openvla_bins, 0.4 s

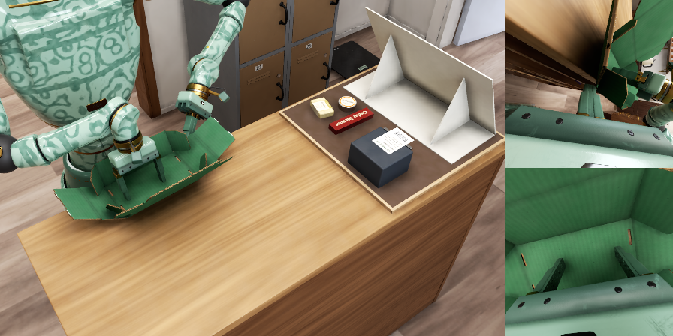R -279 47 1385, 17 82 55, -79 45 -42, 92. L -184 -84 1510, -20 96 -19, -49 -27 -83, 0. Base. Camera 1052, 0 -69 -72

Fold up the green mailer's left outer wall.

128 128 128 128 128 128 215 108 124 92 140 135 146 0 128 128 128
